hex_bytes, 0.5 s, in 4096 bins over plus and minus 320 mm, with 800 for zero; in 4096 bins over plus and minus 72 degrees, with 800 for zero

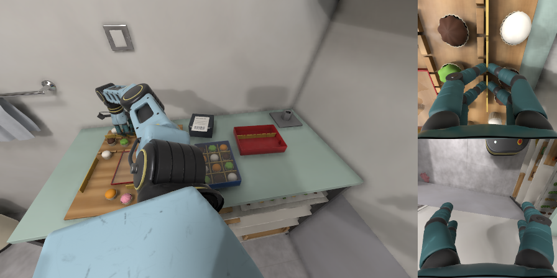R 477 316 -124, 0 100 0, -35 0 94, 112, tips 19 -66 131, 19 66 131, -19 66 131, -19 -66 131. L -415 525 584, 0 100 0, -15 0 99, 0, tips 19 7 131, 19 -8 131, -19 -7 131, -19 7 131. Base. Head 70 44. Camera 559, 0 70 72, 100 0 0

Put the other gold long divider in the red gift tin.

8008008008008008000008008008008008008008008008008008008007C47F26957FF8007F9FFF8008008008008077FB8008087FB8007F57FB800800800800800
